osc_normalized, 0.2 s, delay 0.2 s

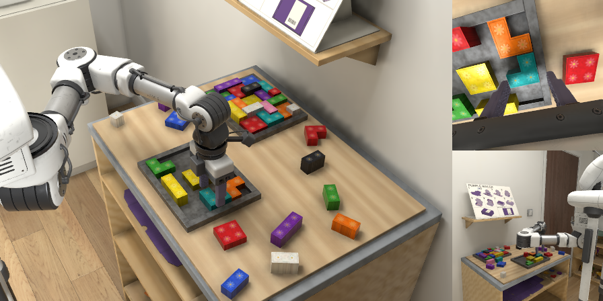R 598 -32 68, 0 0 -100, -1 -100 0, 62. Base. Camera 148 -792 953, 41 64 -65, 84 -54 0

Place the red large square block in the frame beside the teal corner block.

[0.004, -0.225, -0.019, 0.002, -0.002, -0.061, -0.26, 0.000, 0.000, 0.000]
